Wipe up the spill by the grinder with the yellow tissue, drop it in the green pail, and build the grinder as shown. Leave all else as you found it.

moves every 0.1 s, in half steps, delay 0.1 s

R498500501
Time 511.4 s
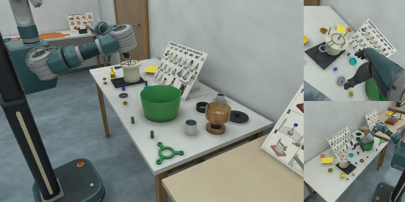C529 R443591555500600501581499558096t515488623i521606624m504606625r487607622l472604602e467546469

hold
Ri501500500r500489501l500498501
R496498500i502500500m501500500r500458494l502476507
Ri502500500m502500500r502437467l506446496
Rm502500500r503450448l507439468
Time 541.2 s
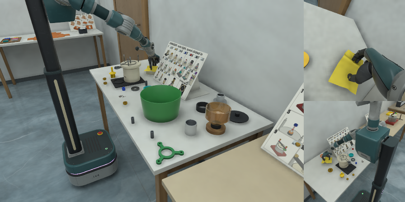C529 R497639645500600501538499593044t515517624i524578625m506576625r490540566l479539559e458546561

Rt500504500m500496500
Rt500504500i500496500m500496500
Rt500504500i500495500m500496500
Rt500504500m500496500
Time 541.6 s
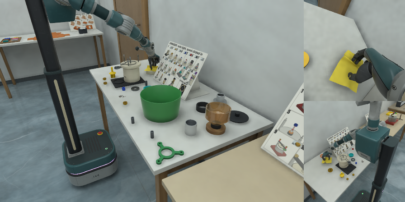C529 R497639645500600501538499593037t515521624i524575625m506571625r490540566l479539559e458546561

Rt500504500i499496500m500496501
Rt500504500i499496500m500496501
Rt500504500i500496500m500496500
Rt500504500i500496500m500495500
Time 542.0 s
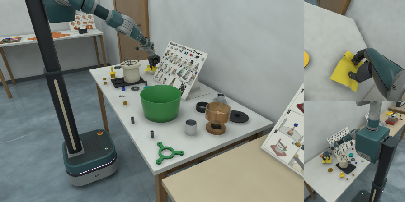C529 R497639645500600501538499593029t515524624i524570625m506566625r490540566l479539559e458546561

Rt500505500i500496500m500495500
Rt500505500i500496500m500495500
Rt500505500i500496500m500495500
Rt500506499i500496500m500495500
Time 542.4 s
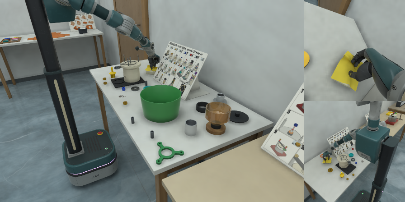C529 R497639645500600500538500593020t515527625i524565625m506560625r490540566l479539559e458546561

Rt500506499i500496500m500495500
Rt500506499i500496500m500495500
Rt500504500i500496500m500495500
Rt500503500i500496500m500495500
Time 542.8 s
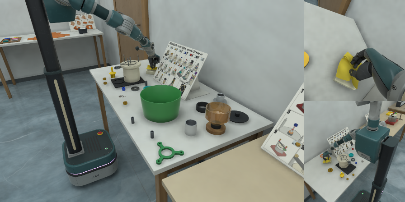C529 R497639646500600500538500593008t515533624i524560625m506553625r490540566l479539559e458546561

Rt500503500i500497500m500495500
Rt500504500i500497500m500495500
Rt500504500i500497500
Rt500505500i500497501
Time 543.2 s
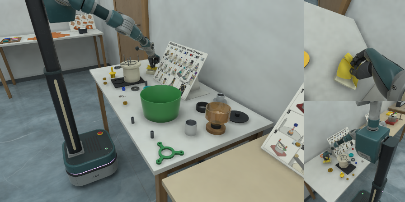C529 R497639645500600500538500593001t515536624i524556625m506548625r490540566l479539559e458546561

Rt500505500i500497501
Rt500506500i500496500
Rt500508499i500494499
Rt500503499i500494499
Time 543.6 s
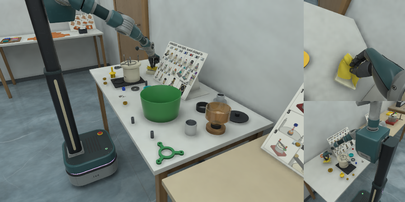C529 R497639645500600500538500593000t515537626i524551625m506549626r490540566l479539559e458546561

hold
Rt501515495i498496498m499494497r500500499l500500499
Rt502526490i497493496m499489494r500500497l500500497
Rt503534485i496489494m498486491
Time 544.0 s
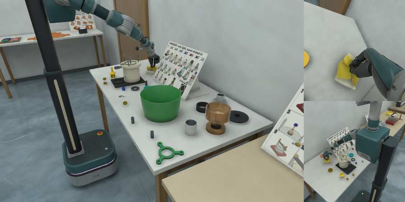C529 R497639645500600500538500593000t515539625i523550625m505548626r490540565l479539558e458546561

Rr500500497
Rm501487492r500500497l501501498
Rl501501498
Rr500500497l501501498
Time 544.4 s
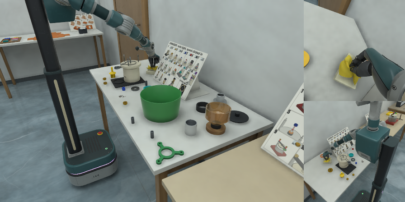C529 R497639645500600500538500593000t515541625i522551625m506548625r490540561l479540555e458546561

R496504500500498500500l500500498
Rr500501497l500500498
Rl500500498
R495506498r500501498l500501498
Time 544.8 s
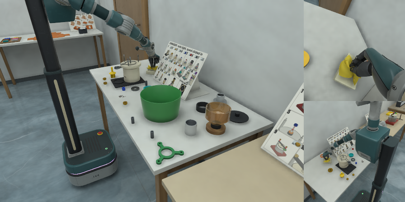C529 R497639645500600500537500593000t515541625i522551625m506548625r490541558l479540552e458546561

Rr500501498
hold
R495504498r499501499l500501499
R495502498r499501499
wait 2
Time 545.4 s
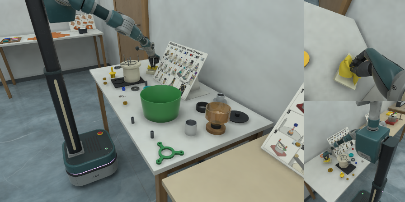C529 R497639645500600500537500593000t515541625i522551625m506548625r490542556l478542551e458546561

Rr500501500
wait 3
R495494498
R495486498
R497474499
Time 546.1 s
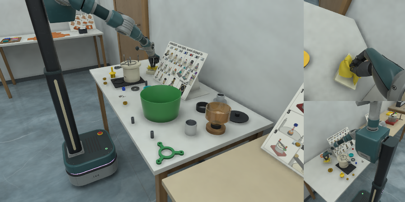C529 R497638645500600500537500593000t515541625i522551625m506548626r490543556l478542551e459545560

R497466499e520472490
R495452498
R497438499
R496438500
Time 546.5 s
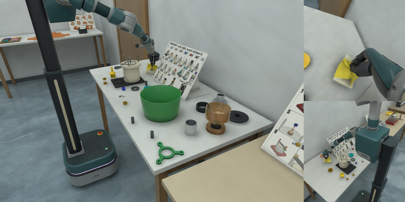C529 R497630645500600500537500593000t515541625i522551625m506548626r490543556l478542551e464537556

R496450500
R496472500
hold
R496498500
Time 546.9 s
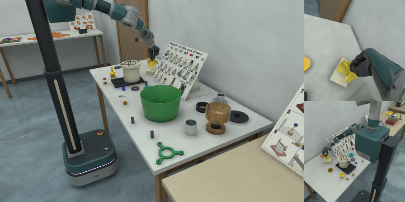C529 R497622645500600500537500593000t515541625i522551625m506548626r490543556l478542551e467534553

hold
hold
hold
hold
R497496499500502500500
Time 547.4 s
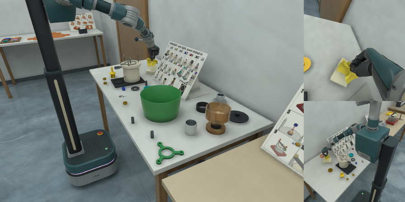C529 R497622645500600500537500593000t515541625i522551625m506548626r490543556l478542551e467534553

R497478499500506500500
R496454500499510498500
R496426500499516498500
R495410494500520500500e521452471
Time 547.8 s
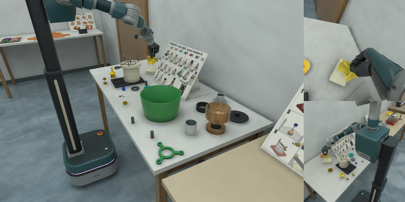C529 R497613645500600500543500590000t515541625i522551625m506548626r490543556l478542551e469529550

R493398481500524500500e523446461
R488398468498526501500
R482412446498526501500
R477434424500526500500
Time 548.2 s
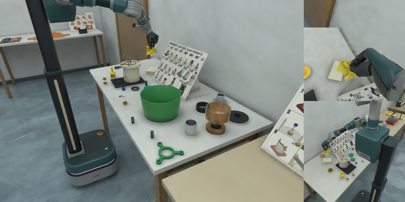C529 R495593638500600500559500581000t515541625i522551625m506548626r490543556l478542551e473519538

R472466404500526500500
R467494396498526501500
R462512394498524501500e485504413
R461516396498524501500
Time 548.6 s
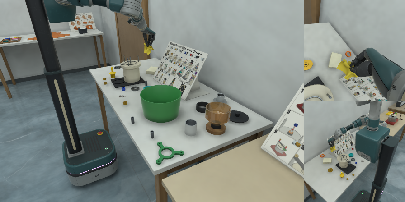C529 R489589617501600501573499568000t516541625i522551625m506548626r490543556l478542551e472518519

R455518397498526501500
R451518399498526501500
R447516399498526501500
R445514400498524501500e464502429
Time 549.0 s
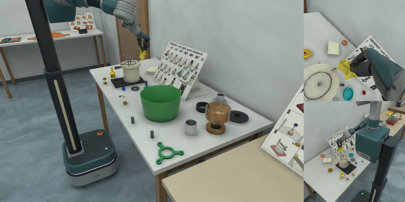C529 R480592595500600501585499553000t516541625i522551625m506548626r490543556l478542551e465520501

R442512404498524501500e462498430
R441512406498526501500e458500431
R439512406498526501500e453500434
R437512406498526501500e451496435
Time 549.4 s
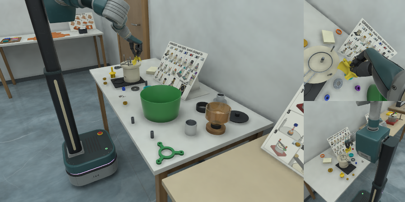C529 R468595575500600500593500537000t516541625i522551625m506548626r490543556l478542551e457520487

R435516407498526501500e450492438
R438520408497526499500e450494445
R440530412499524498500e451494451
R442544417500524500500e457496459
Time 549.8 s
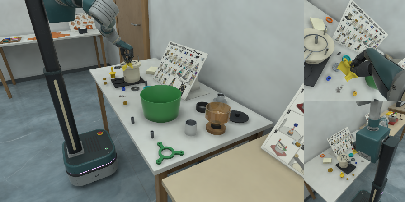C529 R456599555500600500598500519000t516541625i522551625m506548626r490543556l478542551e446519475

R449562427500526500500
R458576439497526499500
R469588457497524499500
R483588475500522500500
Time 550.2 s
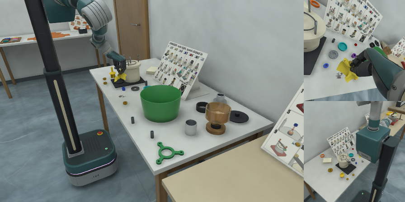C529 R447615542500600500600500500000t516541625i522551625m506548626r490543556l478542551e442525474

R492574488500514500500
R496552496500508500500e507526519
R496526502
R499508503
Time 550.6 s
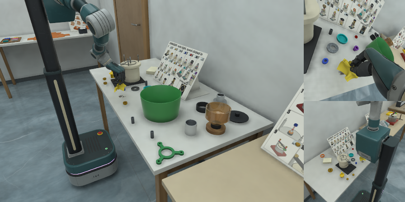C529 R446627540500600501600500493000t516541625i522551625m506548626r490543556l478542551e444532478

hold
hold
hold
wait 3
R506510508
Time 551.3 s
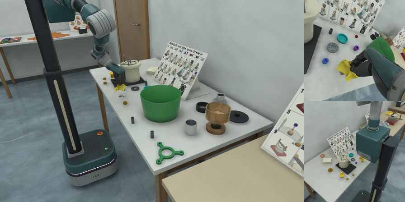C529 R446627540500600500600500493000t516541625i522551625m506548626r490543556l478542551e444532478

R516526514
R519546515
R512560510
R504556504499500498500
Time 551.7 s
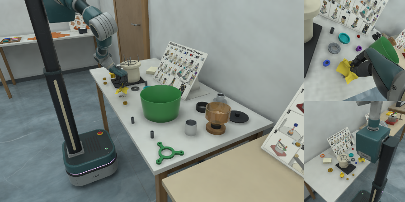C529 R450636543500600500600500493000t516541625i522551625m506548626r490543556l478542551e445537482

R501544502e505524522
R498532501
R498522501500500500500
R496516500
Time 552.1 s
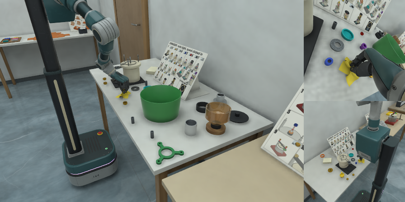C529 R450644543500600500600500493000t516541625i522551625m506548626r490543556l478542551e446541486

R498512501
R498508501
hold
hold
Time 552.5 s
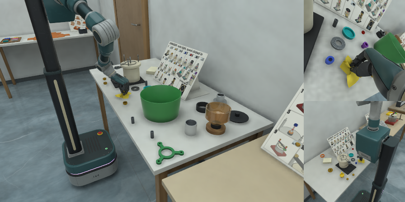C529 R450646543500600500600500493000t516541625i522551625m506548626r490543556l478542551e445542487

hold
hold
R498502501
R498504501
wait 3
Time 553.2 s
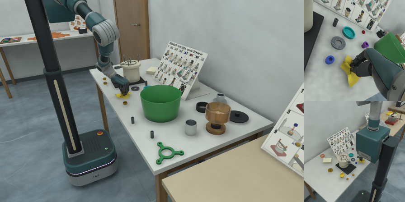C529 R450646543500600500600500493000t516541625i522551625m506548626r490543556l478542551e445543487

R498502501
R498504501
R498504501
hold
hold
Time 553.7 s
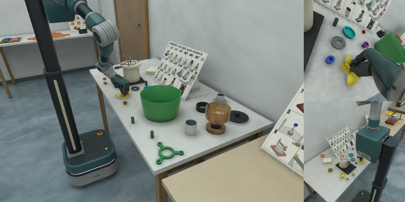C529 R450647543500600500600500493000t516541625i522551625m506548626r490543556l478542551e445543487

hold
R498504501
R498506501
hold
hold
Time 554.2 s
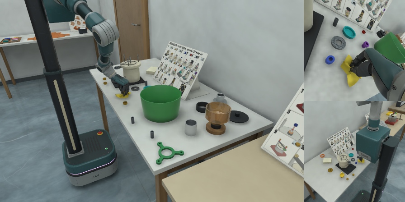C529 R450647543500600500600500493000t515541625i522551625m506548626r490543556l478542551e445543487

hold
R488506506
R478504514
R468504512
R468504503
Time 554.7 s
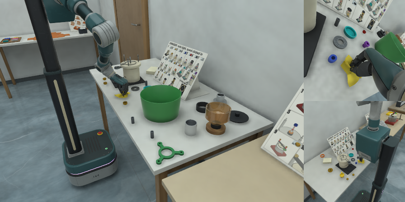C529 R447647545500600500600500493000t516541625i522551625m506548626r490543556l478542551e445545488

R469504491
R472504480
R482504473e496492488
R492502471
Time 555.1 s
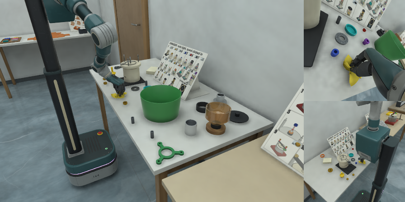C529 R442647542500600500600500493000t516541625i522551625m506548626r490543556l478542551e443545487

R502502470
R511502474
R520502481
R526502489
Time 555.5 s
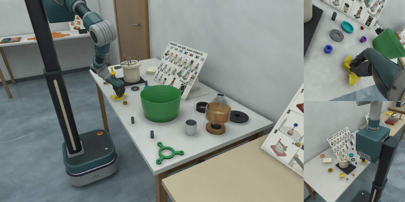C529 R444647537500600500600500493000t516541625i522551625m506548626r490543556l478542551e443542484

R529502499
R527502509
R521502519
R514504527
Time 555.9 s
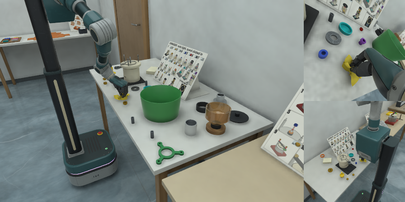C529 R450647538500600500600500493000t516541625i522551625m506548626r490543556l478542551e444541484

R504504529
R495504530e509514522
R484504526
R477504521
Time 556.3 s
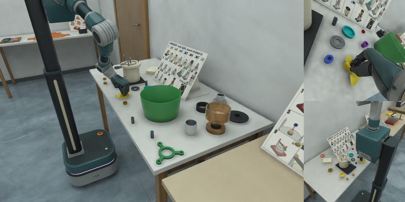C529 R450647543500600500600500493000t516541625i522551625m506548626r490543556l478542551e445543488

R471504508
R468504498
R472504489
R478504482
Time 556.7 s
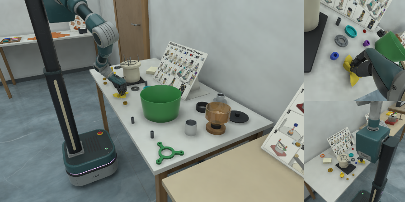C529 R445647544500600500600500493000t516541625i522551625m506548626r490543556l478542551e445545488

R487504475
R495504473
R504504478
R509502482
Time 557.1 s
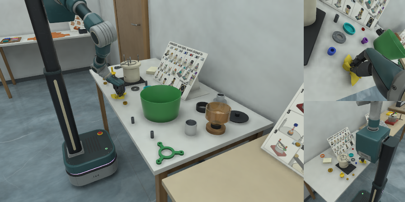C529 R444647539500600500600500493000t516541625i522551625m506548626r490543556l478542551e443543485

R514502488
R518504495
R517504503e510496506
R514504506
